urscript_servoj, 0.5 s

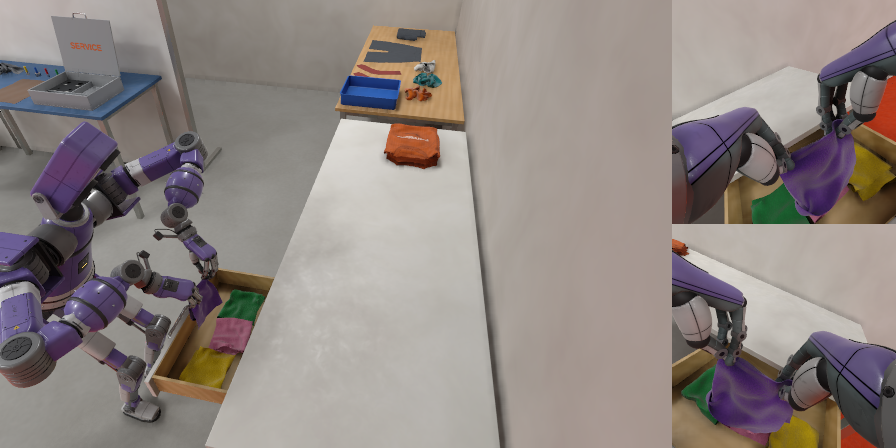R joints 122 52 -92 135 -130 67 -91, 466 -59 953, 4 28 -96, 99 12 7, 0, tips 11 45 122, 22 55 126, 2 58 126, -12 48 121. L joints 143 44 -116 133 48 -54 102, 465 32 954, 4 -28 -96, -98 17 -9, 0, tips 12 -50 120, 20 -45 122, 5 -58 127, -13 -47 122. Torso joints 373. Base. Camera 1045 -749 1956, -13 74 -66, 98 19 2
servoj([2.1208, 0.9127, -1.6140, 2.3520, -2.2726, 1.1674, -1.5799]) # right
rq_move(255) # right
set_thumb([0.011, 0.045, 0.122]) # right
set_index([0.022, 0.055, 0.126]) # right
set_middle([0.002, 0.058, 0.126]) # right
set_ring([-0.012, 0.048, 0.121]) # right
servoj([2.4988, 0.7609, -2.0308, 2.3289, 0.8416, -0.9493, 1.7851]) # left
rq_move(255) # left
set_thumb([0.012, -0.050, 0.120]) # left
set_index([0.020, -0.045, 0.122]) # left
set_middle([0.005, -0.058, 0.127]) # left
set_ring([-0.013, -0.047, 0.122]) # left
set_torso([0.373])
set_base([0.000, 0.000, 0.0000])

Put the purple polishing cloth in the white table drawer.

servoj([2.0803, 0.8976, -1.6335, 2.2764, -2.1827, 1.1289, -1.6346]) # right
set_thumb([0.020, 0.073, 0.107]) # right
set_index([0.019, 0.033, 0.116]) # right
set_middle([0.005, 0.045, 0.120]) # right
servoj([2.4435, 0.7311, -2.0456, 2.2532, 0.9376, -0.8978, 1.7341]) # left
set_thumb([0.019, -0.072, 0.107]) # left
set_index([0.019, -0.034, 0.115]) # left
set_middle([0.005, -0.042, 0.120]) # left
